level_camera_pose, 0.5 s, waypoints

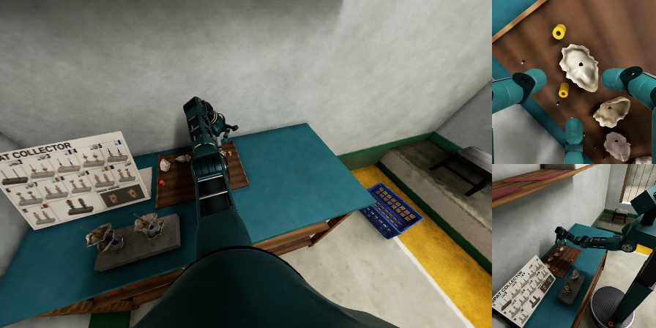R -135 552 595, -2 100 6, -71 3 -70, 59, tips 0 -38 152, 33 19 152, -33 19 153. Base. Camera 655, 0 77 64, 100 0 0
R466638399498600506429503430059t500500500i500500500m500500500 B500500500

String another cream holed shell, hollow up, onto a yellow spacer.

R466643399498600506429503430059
